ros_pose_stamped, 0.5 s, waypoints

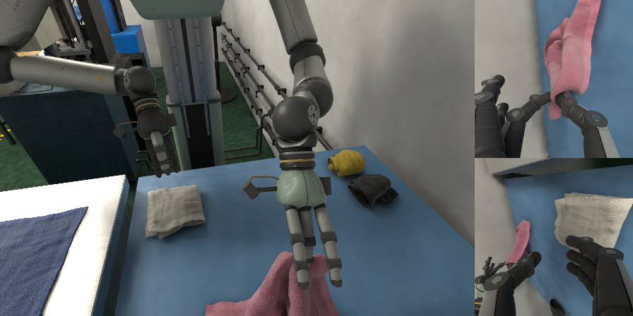R 411 -90 983, 68 16 -71, -71 -9 -70, 36, tips 0 -28 145, 23 26 147, 0 26 147, -23 26 147. L 708 147 992, 64 -9 -76, -75 11 -65, 1, tips 0 10 145, 23 -78 145, 0 -9 148, -23 -77 145. Base. Camera 904 4 1378, -77 14 -62, 19 98 -2
right_pose: {position: {x: 0.4114, y: -0.0904, z: 0.9826}, orientation: {x: -0.705, y: 0.599, z: -0.225, w: 0.305}}
right_gripper: {position: 0.0364}
right_thumb: {thumb_x: 0.0000, thumb_y: -0.0279, thumb_z: 0.1448}
right_index: {index_x: 0.0230, index_y: 0.0259, index_z: 0.1466}
right_middle: {middle_x: 0.0000, middle_y: 0.0263, middle_z: 0.1467}
right_ring: {ring_x: -0.0230, ring_y: 0.0258, ring_z: 0.1466}
left_pose: {position: {x: 0.7081, y: 0.1473, z: 0.9916}, orientation: {x: -0.614, y: 0.710, z: -0.260, w: 0.227}}
left_gripper: {position: 0.0009}
left_thumb: {thumb_x: 0.0000, thumb_y: 0.0097, thumb_z: 0.1455}
left_index: {index_x: 0.0230, index_y: -0.0778, index_z: 0.1450}
left_middle: {middle_x: 0.0000, middle_y: -0.0089, middle_z: 0.1479}
left_ring: {ring_x: -0.0230, ring_y: -0.0774, ring_z: 0.1451}
base: {forward: 0.0000, left: 0.0000, turn_left: 0.000}

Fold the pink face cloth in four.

right_pose: {position: {x: 0.4115, y: -0.0904, z: 0.9825}, orientation: {x: -0.705, y: 0.599, z: -0.226, w: 0.305}}
right_thumb: {thumb_x: 0.0000, thumb_y: -0.0280, thumb_z: 0.1448}
right_index: {index_x: 0.0230, index_y: 0.0258, index_z: 0.1465}
right_middle: {middle_x: 0.0000, middle_y: 0.0259, middle_z: 0.1466}
right_ring: {ring_x: -0.0230, ring_y: 0.0253, ring_z: 0.1465}
left_pose: {position: {x: 0.6755, y: 0.1373, z: 1.0547}, orientation: {x: -0.585, y: 0.699, z: -0.315, w: 0.263}}
left_gripper: {position: 0.0000}
left_thumb: {thumb_x: 0.0000, thumb_y: -0.0160, thumb_z: 0.1311}
left_index: {index_x: 0.0230, index_y: -0.0787, index_z: 0.1448}
left_middle: {middle_x: 0.0000, middle_y: 0.0304, middle_z: 0.1223}
left_ring: {ring_x: -0.0230, ring_y: -0.0783, ring_z: 0.1449}
